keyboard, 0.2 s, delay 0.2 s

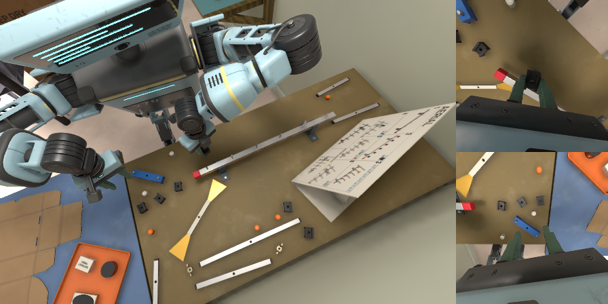R -385 574 178, -1 100 0, -80 0 -60, 43. L -147 651 314, -1 100 -1, 70 1 72, 27. Base. Camera 779, -8 91 41, 100 9 0

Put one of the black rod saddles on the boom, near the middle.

R> d16 f40 s4 q5 L> d46 r7 w5 e5 x27
